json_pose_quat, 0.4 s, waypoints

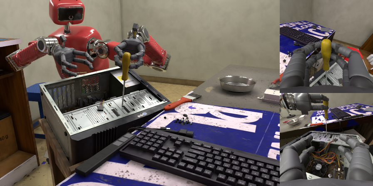R 584 411 867, 22 92 -31, 96 -27 -13, 70, tips 18 -43 146, 18 43 147, -18 43 147, -18 -43 147. L 655 651 923, 94 22 -24, 26 -95 15, 19, tips 19 17 145, 18 -18 145, -18 -17 146, -18 17 145. Camera 1417 1043 1104, -86 -39 -33, -40 91 -2
{"right": {"position": [0.584, 0.411, 0.867], "rotation": [0.395, -0.667, -0.459, -0.434], "gripper": 0.070, "thumb": [0.018, -0.043, 0.146], "index": [0.018, 0.043, 0.147], "middle": [-0.018, 0.043, 0.147], "ring": [-0.018, -0.043, 0.147]}, "left": {"position": [0.655, 0.651, 0.923], "rotation": [0.024, -0.773, -0.150, -0.615], "gripper": 0.019, "thumb": [0.019, 0.017, 0.145], "index": [0.018, -0.018, 0.145], "middle": [-0.018, -0.017, 0.146], "ring": [-0.018, 0.017, 0.145]}}

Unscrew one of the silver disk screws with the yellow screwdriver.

{"right": {"position": [0.584, 0.411, 0.866], "rotation": [0.395, -0.668, -0.460, -0.432], "gripper": 0.071, "thumb": [0.018, -0.044, 0.147]}, "left": {"position": [0.654, 0.651, 0.923], "rotation": [-0.096, -0.764, -0.048, -0.636], "gripper": 0.005, "thumb": [0.018, -0.009, 0.132], "index": [0.019, 0.019, 0.124], "middle": [-0.018, 0.020, 0.125], "ring": [-0.017, -0.020, 0.124]}}
